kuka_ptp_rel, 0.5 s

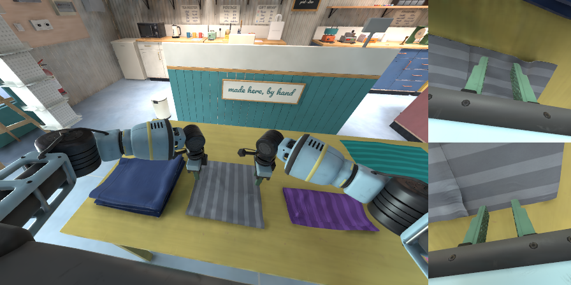R joints 91 24 -83 81 71 -86 145, 539 -119 838, 0 0 -100, 100 4 0, 36. L joints 100 28 -97 85 81 -77 -29, 529 138 837, 0 -1 -100, 100 4 0, 36. Torso joints 449. Base. Head 9 43. Camera 171 12 1368, 72 11 -68, 15 -99 0

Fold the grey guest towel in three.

R: PTP_REL {A1 2.15, A2 -4.68, A3 1.23, A4 -11.10, A5 1.28, A6 -0.19, A7 -6.30}
L: PTP_REL {A1 1.54, A2 -3.97, A3 0.46, A4 -10.16, A5 3.11, A6 -0.59, A7 -6.67}
